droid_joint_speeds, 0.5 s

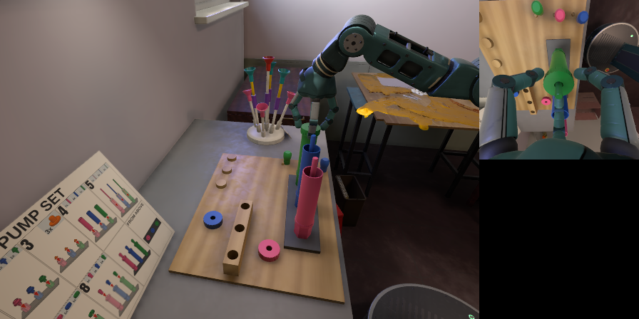R joints -9 28 84 -14 -75 -160, 589 57 224, -1 0 -100, -98 20 1, 57, tips 0 -37 153, 32 18 152, -32 18 153. Torso joints 840. Base. Camera 421 686 549, 44 -70 -56, -85 -53 -2

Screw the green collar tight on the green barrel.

[0.02, -0.02, 0.03, 0.09, 0.03, -0.13, 0.62, 0.000, 0.003, 0.000, -0.003, 0.001, 0.000, 0.004, -0.002, -0.001, 0.000, 0.000, 0.000, 0.000]
